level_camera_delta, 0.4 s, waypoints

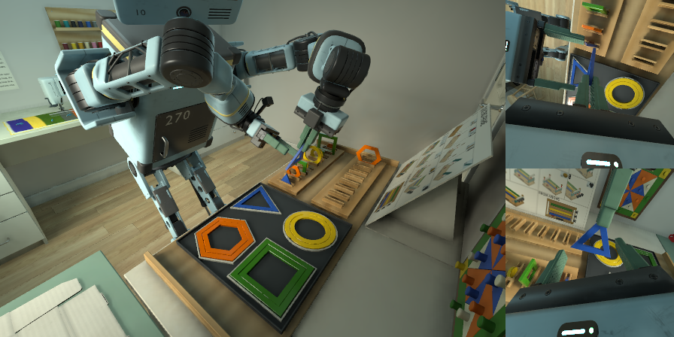R 101 301 599, 72 34 -61, -43 -47 -77, 86. L 133 265 559, -27 94 22, 71 34 -61, 5. Base. Camera 1253, 0 51 86, 100 1 0

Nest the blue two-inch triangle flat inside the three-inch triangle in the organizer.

R518508487500501500500 L500500500500500500495
